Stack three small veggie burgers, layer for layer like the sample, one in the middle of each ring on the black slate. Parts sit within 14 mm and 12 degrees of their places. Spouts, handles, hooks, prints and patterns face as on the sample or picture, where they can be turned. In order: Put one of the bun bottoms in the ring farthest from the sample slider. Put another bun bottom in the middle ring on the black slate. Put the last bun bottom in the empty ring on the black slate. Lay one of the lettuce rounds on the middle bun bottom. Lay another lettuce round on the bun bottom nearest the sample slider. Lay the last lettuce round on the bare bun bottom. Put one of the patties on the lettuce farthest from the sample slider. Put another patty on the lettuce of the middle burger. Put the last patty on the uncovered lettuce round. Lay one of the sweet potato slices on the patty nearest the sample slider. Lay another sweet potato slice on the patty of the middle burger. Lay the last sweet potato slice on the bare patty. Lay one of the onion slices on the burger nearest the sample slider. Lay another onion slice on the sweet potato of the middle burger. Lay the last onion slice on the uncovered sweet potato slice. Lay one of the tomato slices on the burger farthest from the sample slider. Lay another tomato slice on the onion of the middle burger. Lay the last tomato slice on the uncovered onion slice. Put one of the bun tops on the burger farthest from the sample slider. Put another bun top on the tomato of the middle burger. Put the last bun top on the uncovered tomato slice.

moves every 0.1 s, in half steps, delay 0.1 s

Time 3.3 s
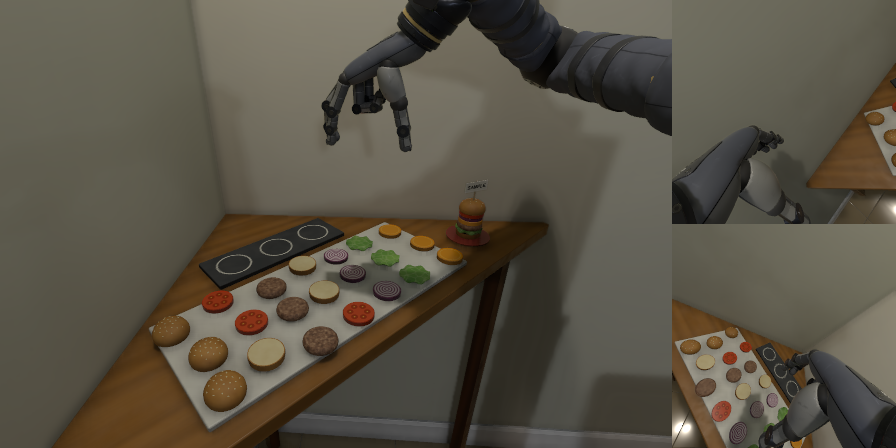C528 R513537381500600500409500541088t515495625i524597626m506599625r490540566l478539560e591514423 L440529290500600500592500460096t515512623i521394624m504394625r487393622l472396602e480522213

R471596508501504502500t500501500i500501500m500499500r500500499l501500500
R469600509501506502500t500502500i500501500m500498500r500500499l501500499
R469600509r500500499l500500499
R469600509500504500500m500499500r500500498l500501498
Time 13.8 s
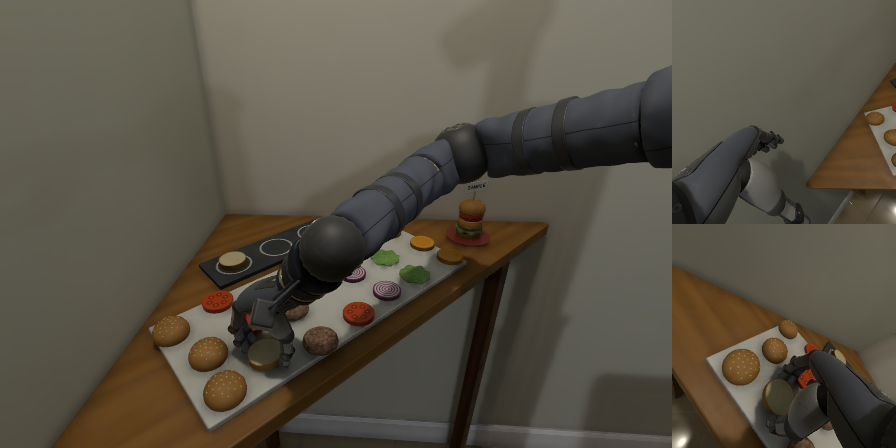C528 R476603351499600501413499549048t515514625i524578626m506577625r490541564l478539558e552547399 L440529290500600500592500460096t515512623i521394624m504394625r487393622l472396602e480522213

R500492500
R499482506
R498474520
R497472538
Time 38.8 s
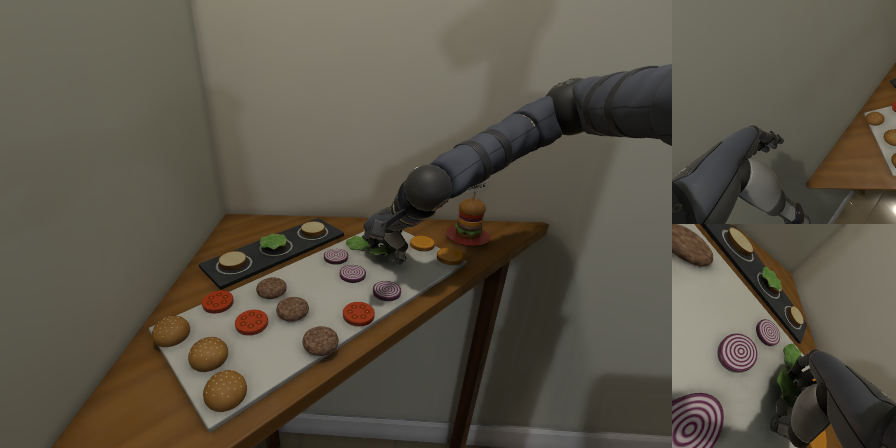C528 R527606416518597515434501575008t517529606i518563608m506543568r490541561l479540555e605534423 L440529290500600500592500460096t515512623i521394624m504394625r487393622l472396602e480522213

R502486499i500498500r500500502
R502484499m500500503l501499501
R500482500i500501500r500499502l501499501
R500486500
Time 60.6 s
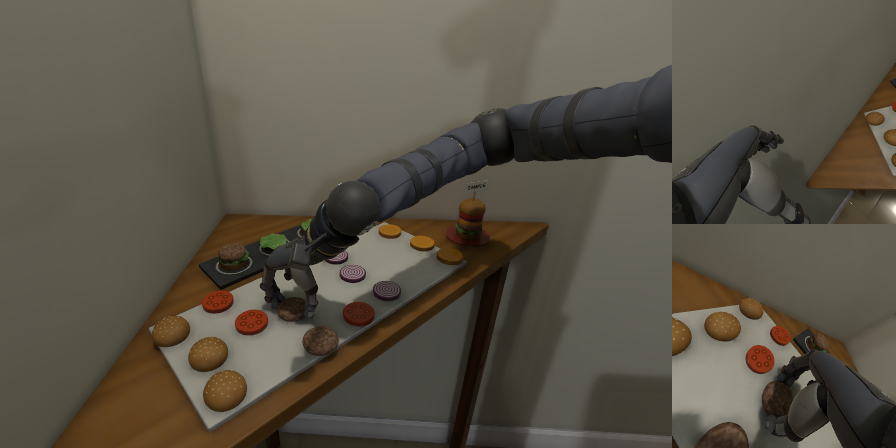C528 R483603376499600500413499549047t515512625i524575625m506575626r491540562l479540556e570544412 L440529290500600500592500460096t515512623i521394624m504394625r487393622l472396602e480522213

R495474517
R492468535
R485472558
R480480577
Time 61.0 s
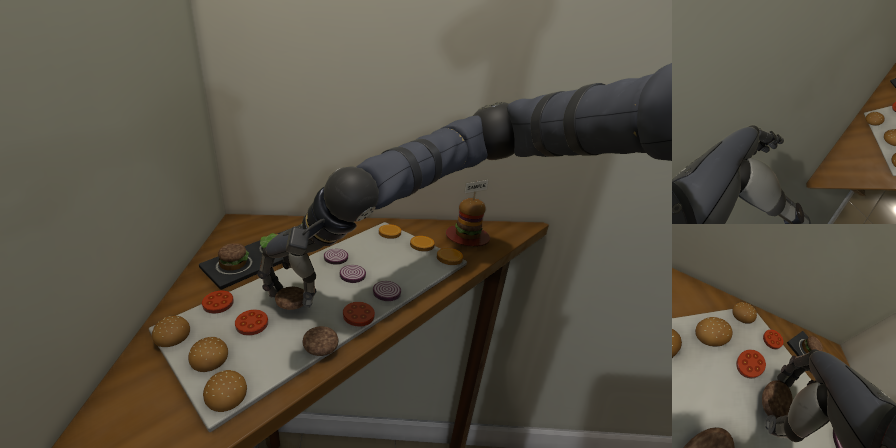C528 R482599378499600500413499549047t515512625i524575625m506575626r491541562l479540556e571541413 L440529290500600500592500460096t515512623i521394624m504394625r487393622l472396602e480522213

R476486588
R476490593
R475490594
R475490594
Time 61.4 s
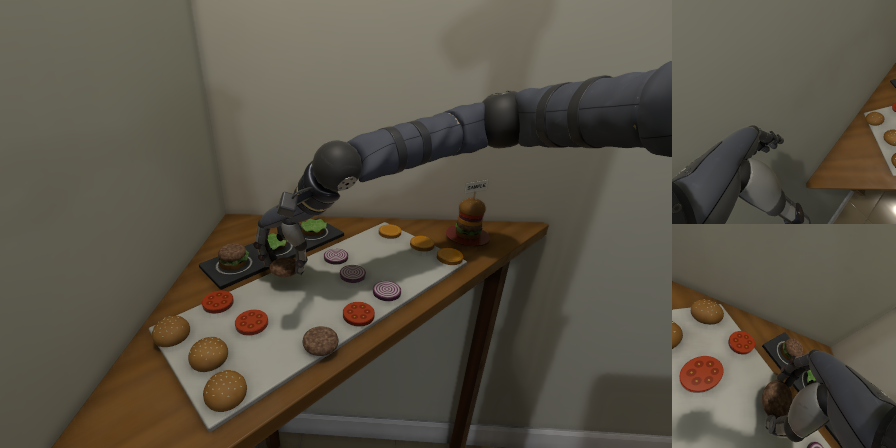C528 R477595398500600500413500549047t515512625i524575625m506575626r491541562l479540556e574537416 L440529290500600500592500460096t515512623i521394624m504394625r487393622l472396602e480522213

R476492593
R477494590
R478500579
R483508565
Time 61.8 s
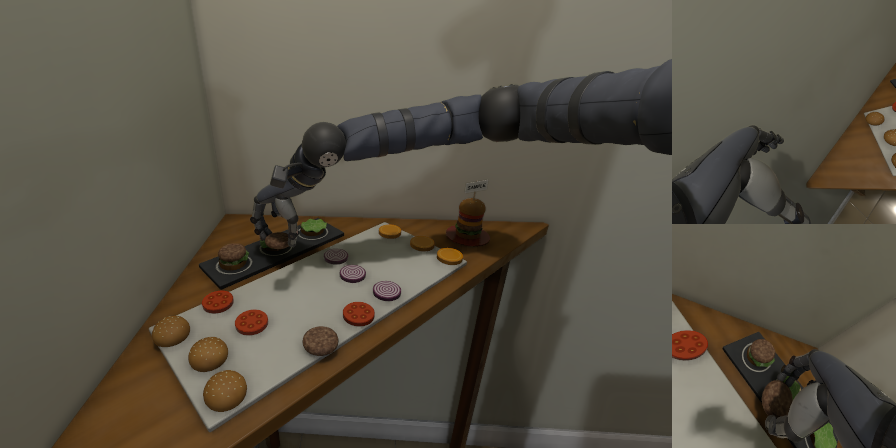C528 R472593418500600500413500549047t515512625i524575625m506575626r491541562l479540556e573535416 L440529290500600500592500460096t515512623i521394624m504394625r487393622l472396602e480522213

R488514540
R494516518
R499512506
hold
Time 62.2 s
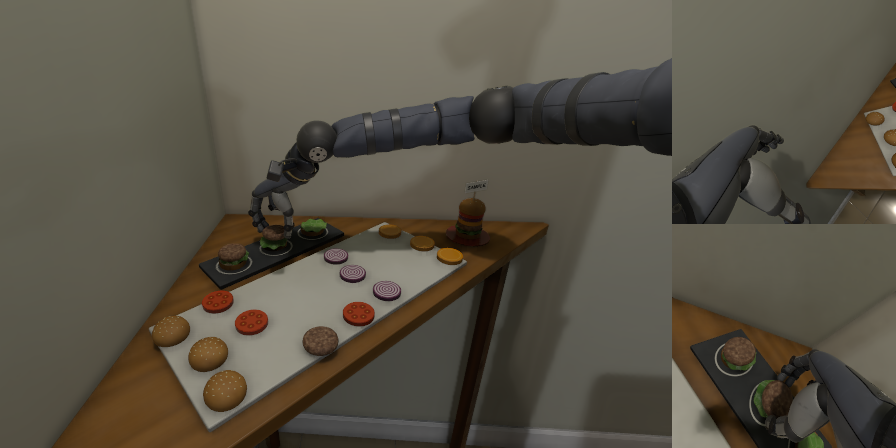C528 R469596428499600500413500549047t515512625i524575625m506575626r491541562l479540556e570536415 L440529290500600500592500460096t515512623i521394624m504394625r487393622l472396602e480522213

R502500499
hold
Rt499503499i500499500m500498499
R500504500t500501500m500499500
R500508500t500499500i500501500m500501500
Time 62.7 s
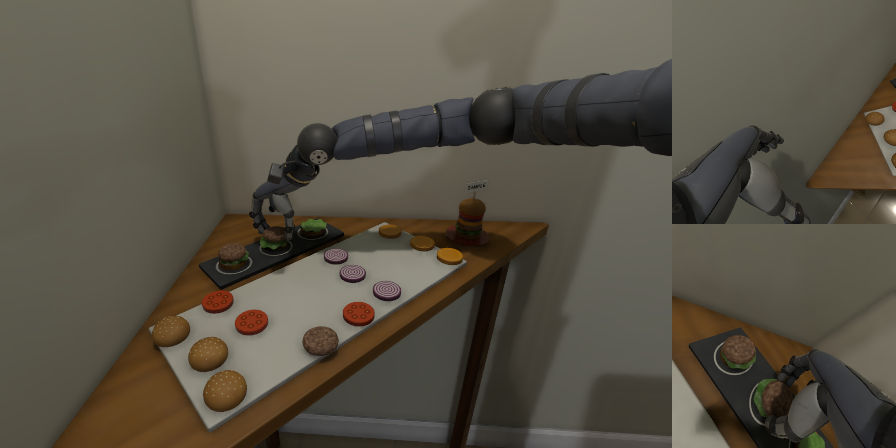C528 R469596428499600500413499549048t515512625i524575625m506575626r491541562l479540556e571536415 L440529290500600500592500460096t515512623i521394624m504394625r487393622l472396602e480522213

Rt500498500i500502500m500502500
Rt500497500i500504500m500504500
R500492497t500496500i500505500m500505500
R502482496t500489500i500514500m500515500r500500502l500500502
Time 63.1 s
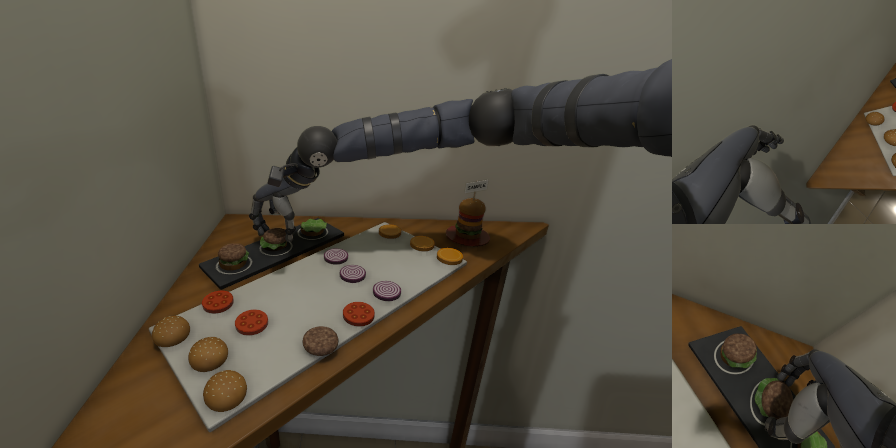C528 R469598428499600500413499549052t515510624i524577625m506577626r491541562l479540556e570536415 L440529290500600500592500460096t515512623i521394624m504394625r487393622l472396602e480522213

R508472481500502500500t500486500i500518500m500518500
R515470460500504500500t500491500
R525480435500504500500r500500502l500500501
R534492414500504500500
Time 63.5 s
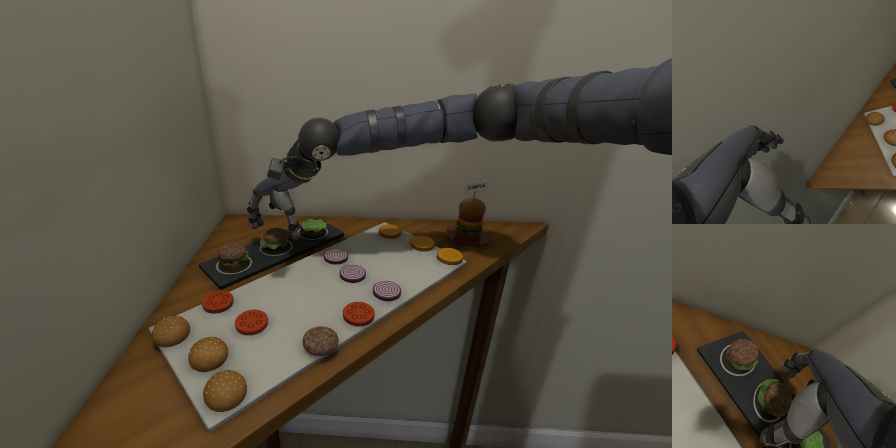C528 R471593424499600500414499551083t514496625i524595625m506595626r491541564l479540558e572534416 L440529290500600500592500460096t515512623i521394624m504394625r487393622l472396602e480522213

R538500403500506500500i499500500l500499501
R537504399499506498500r499500501
R537504399499506498500
R537504399l500500501
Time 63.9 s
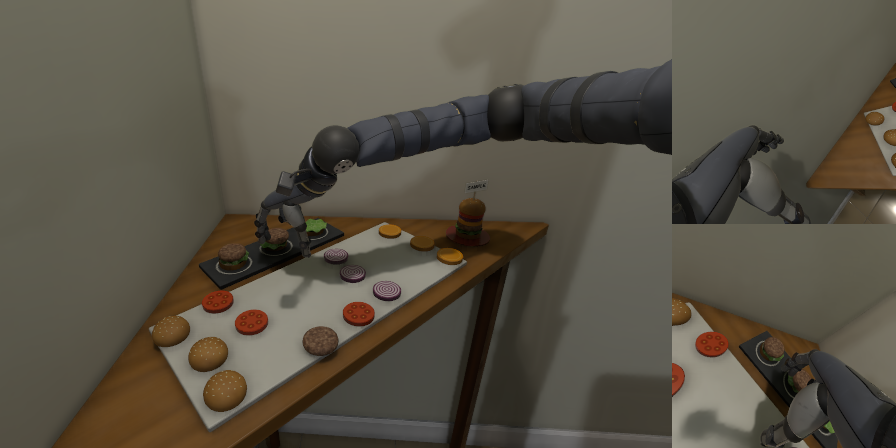C528 R477592406499600501416498554085t514496625i524596625m506597626r491540565l479540559e576535417 L440529290500600500592500460096t515512623i521394624m504394625r487393622l472396602e480522213

R537506399500504500500
R537506399499506498500
R537504399499506498500
R537506402499506498500
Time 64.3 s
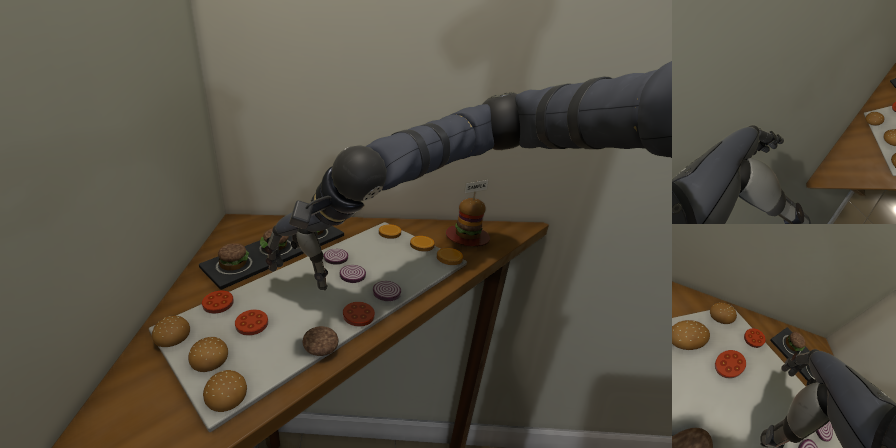C528 R487593381499600500418499558085t514496625i523596625m506597626r490540566l478539560e573539415 L440529290500600500592500460096t515512623i521394624m504394625r487393622l472396602e480522213

R533506413
R527508425502504499500
R519512447
R512512467
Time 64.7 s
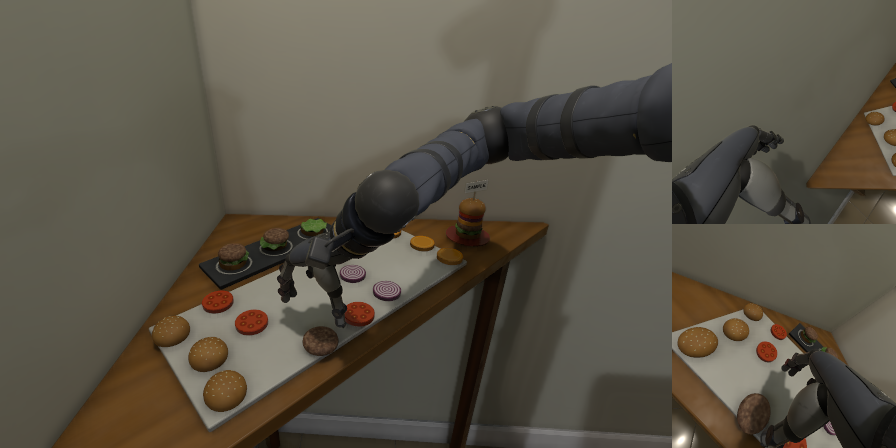C528 R494594362499600501421499561085t514496625i523596625m506597626r490540566l478539560e565543410 L440529290500600500592500460096t515512623i521394624m504394625r487393622l472396602e480522213

R507508487
hold
R500500500
hold
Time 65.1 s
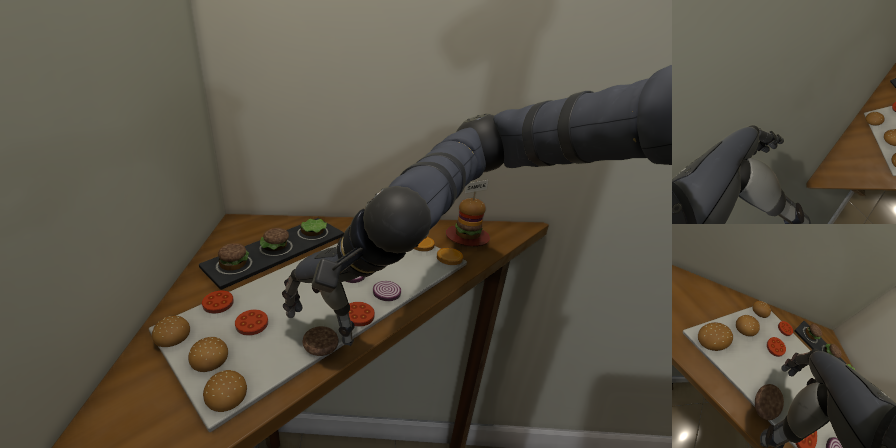C528 R496596357499600501421499561085t515496625i523596625m506597626r490540566l478539560e563545408 L440529290500600500592500460096t515512623i521394624m504394625r487393622l472396602e480522213

R500502500t500503500i500495500m500497500
R498522501t500511500i500488500m500489500
R498540501497502500500i500488500m500489500
R500536500t500510500i500488500m500489500
R500520500500500500500t500510500i500488500m500488500
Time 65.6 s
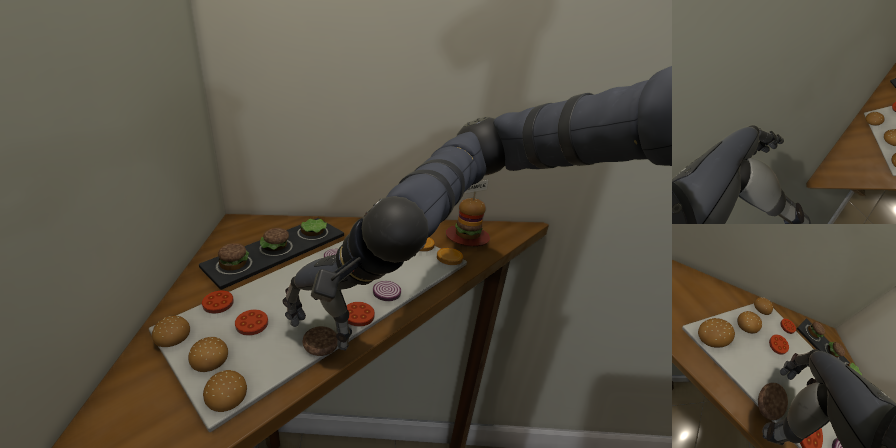C528 R495600357499600500421500561066t515505625i523586625m506588626r490540566l478539560e564547407 L440529290500600500592500460096t515512623i521394624m504394625r487393622l472396602e480522213

R500508500t500509500i500488500m500488500
Rt500509500i500488500m500487500
Rt501499500i500499500m500500499
Rt501501500m500501499r500500498l501500498
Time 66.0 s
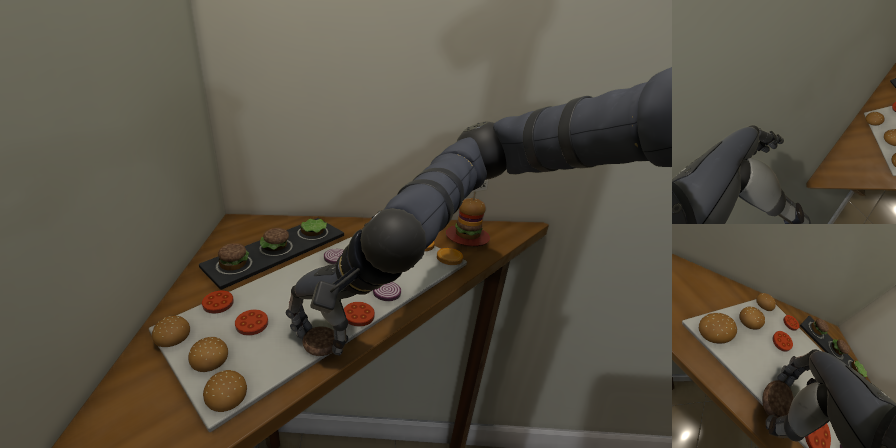C528 R495603357499600500421499561047t514512625i524574626m506575626r490540566l478539560e564548407 L440529290500600500592500460096t515512623i521394624m504394625r487393622l472396602e480522213

Rt501502499r500500497
Rt500506499i500498499m500497499l501500497
Rr500501498
Rt500504500i500497500r500501498
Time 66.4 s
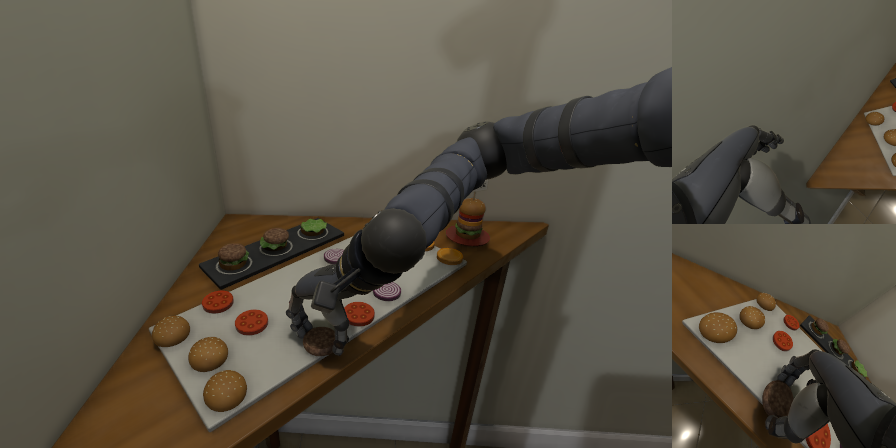C528 R495603357499600500421500561048t515512624i524575625m506576625r490540563l479539557e564548407 L440529290500600500592500460096t515512623i521394624m504394625r487393622l472396602e480522213

R500498500
R501490502m500498500
R499480506
R497472522
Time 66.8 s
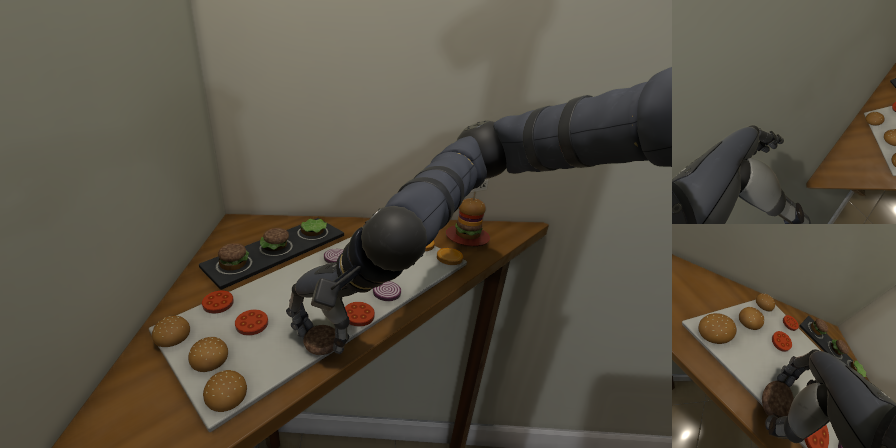C528 R495602358500600500421500561048t515512624i524574626m506576625r490541562l479539556e564548407 L440529290500600500592500460096t515512623i521394624m504394625r487393622l472396602e480522213

R496470544
R495476571
R494484592
R491490604
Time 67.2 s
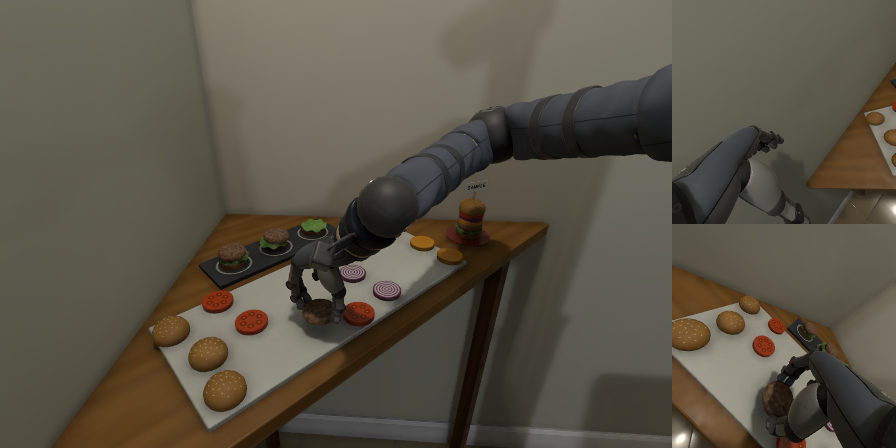C528 R494596369500600500421500561048t515512624i524574626m506576625r490541562l479539556e569543412 L440529290500600500592500460096t515512623i521394624m504394625r487393622l472396602e480522213

R492494609
R490494610
R490494610
R490494610
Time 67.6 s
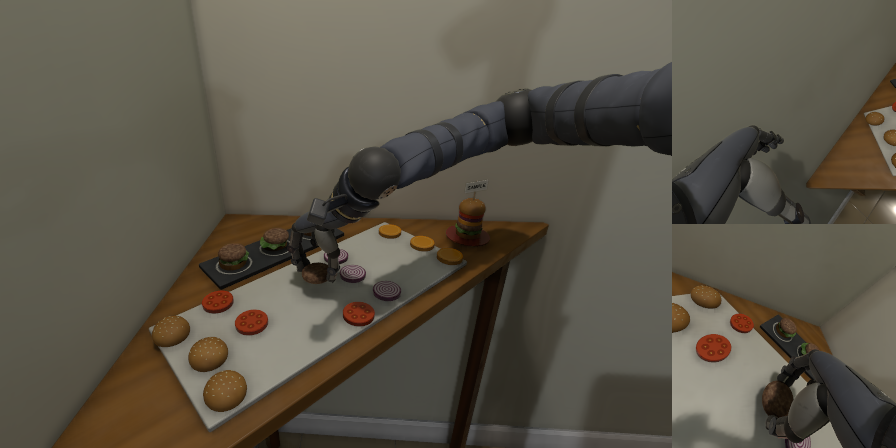C528 R492595393500600500421500561048t515512624i524574626m506576625r490541562l479539556e581537418 L440529290500600500592500460096t515512623i521394624m504394625r487393622l472396602e480522213

R492494609
R492494609
R492494609
R490494610
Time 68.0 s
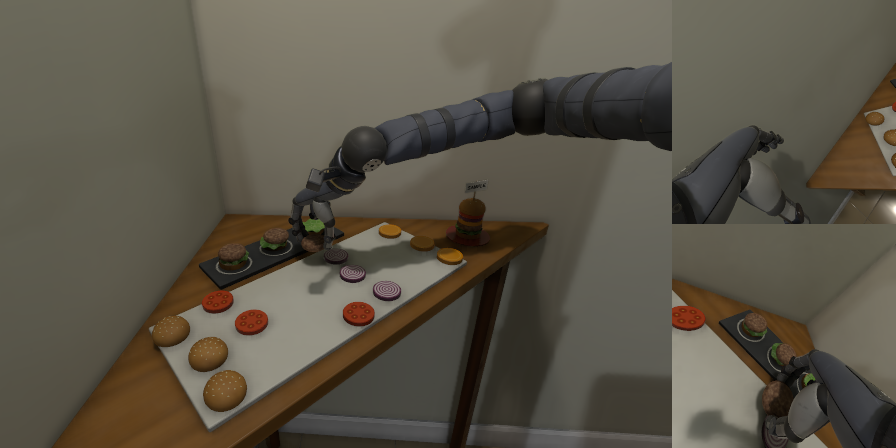C528 R490594417500600500421500561048t515512624i524574626m506576625r490541562l479539556e588534421 L440529290500600500592500460096t515512623i521394624m504394625r487393622l472396602e480522213

R490494607
R492502593
R494510576
R496516547
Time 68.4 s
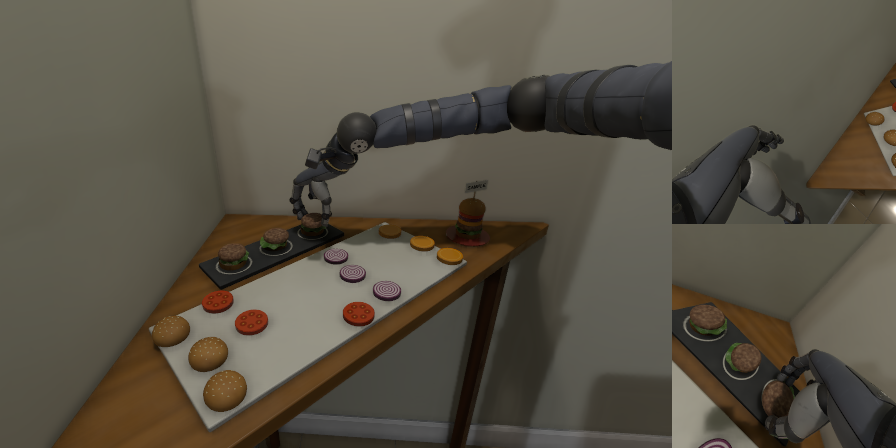C528 R488594439500600499421500561048t515512624i524574626m506576625r490541562l479539556e588532421 L440529290500600500592500460096t515512623i521394624m504394625r487393622l472396602e480522213

R499520521
R501514507
hold
hold
